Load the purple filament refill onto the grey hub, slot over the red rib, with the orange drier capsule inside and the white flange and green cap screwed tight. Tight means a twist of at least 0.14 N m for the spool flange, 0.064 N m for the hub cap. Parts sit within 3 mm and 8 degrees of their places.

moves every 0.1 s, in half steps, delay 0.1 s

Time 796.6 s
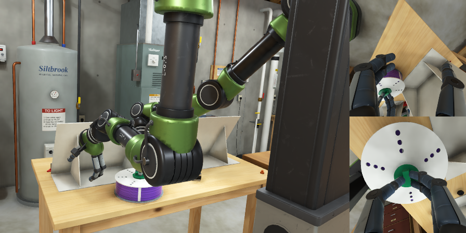C510 R476609525501600507495493600009t500486645i512511646m488513646e541525491 L434596484481594528416470544100t500582642i512466647m488466647e504548386

R503504499501626503500
R503502499501618503500
R503502499501594503500
R503502499501568503500
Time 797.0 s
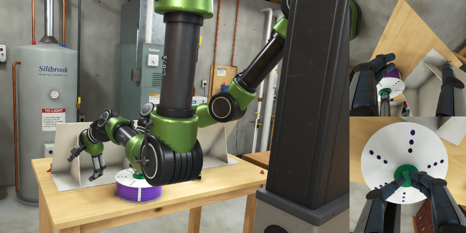C510 R476610525506600505562492578009t500486645i512511646m488513646e551534485 L434596484481594528416470544100t500582642i512466647m488466647e504548386

R503502499502540501500
hold
hold
hold
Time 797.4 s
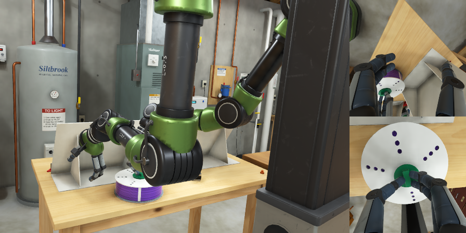C510 R476610525506600504583493556009t500486645i512511646m488513646e555537482 L434596484480594528416470544100t500582642i512466647m488466647e504548386

hold
Rt500507497i500493497m500495498
R502500501t500499500i500499500m500499500
R502492501500498500500t500499500i500501500m500501500
R500484500500490500500t500498500i500503500m500503500
R500476500500464500500t500497500i500504500m500504500
